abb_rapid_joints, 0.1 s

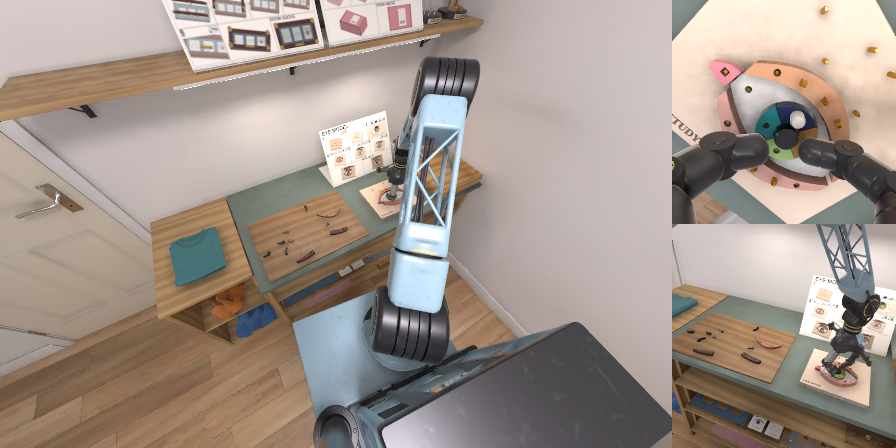R joints 32 51 -1 93 0 36 4, 667 -391 59, 0 0 -100, 80 -60 0, 22, tips 0 -24 158, 30 121 161, 0 21 161, -30 122 159. Torso joints 521. Camera 9 176 903, 55 -21 -81, -36 -93 0
MoveAbsJ [32.3,50.8,-0.6,93.1,0.5,35.8,3.7], vmax, fine, tool0;
g_MoveTo 21.9;
Set_thumb [0.0,-23.8,158.1];
Set_index [30.3,120.8,160.5];
Set_middle [0.0,21.3,160.6];
Set_ring [-30.3,122.4,159.1];
Set_torso [521.1];

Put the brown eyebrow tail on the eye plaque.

MoveAbsJ [32.9,48.6,2.1,97.1,-3.1,34.0,-4.0], vmax, fine, tool0;
g_MoveTo 22.3;
Set_thumb [0.0,-23.7,158.2];
Set_index [30.3,124.1,157.9];
Set_middle [0.0,20.7,160.5];
Set_ring [-30.3,124.3,157.0];
